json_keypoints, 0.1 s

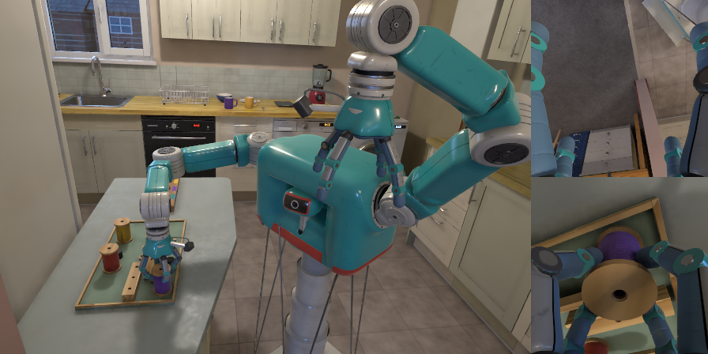R 490 -148 68, 1 1 -100, 99 -13 0, 39, tips 0 -27 122, 27 0 122, 0 26 122, -26 0 122. L 374 339 504, 0 0 -100, 0 -100 0, 126, tips 0 73 123, 73 0 123, 0 -73 123, -73 0 123. Base. Camera 783 601 703, -61 -69 -39, -76 64 5
{"right": {"points": [489.6, -148.4, 188.1, 460.8, -143.6, 67.9, 519.7, -151.6, 68.2], "thumb": [0.0, -26.7, 122.1], "index": [26.6, 0.0, 122.0], "middle": [0.0, 26.1, 121.7], "ring": [-26.2, 0.0, 122.0]}, "left": {"points": [374.6, 338.9, 623.9, 374.0, 266.0, 503.8, 374.1, 412.1, 504.0], "thumb": [0.0, 72.7, 123.1], "index": [72.8, 0.0, 123.1], "middle": [0.0, -72.8, 123.1], "ring": [-72.8, 0.0, 123.1]}, "base": [0.0, 0.0, 0.000]}

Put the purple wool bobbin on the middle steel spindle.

{"right": {"points": [489.7, -148.7, 190.3, 468.8, -145.0, 70.2, 512.0, -150.9, 70.4], "thumb": [0.0, -12.5, 116.4], "index": [5.4, 0.0, 112.5], "middle": [0.0, 5.6, 112.6], "ring": [-5.0, 0.0, 112.6]}}
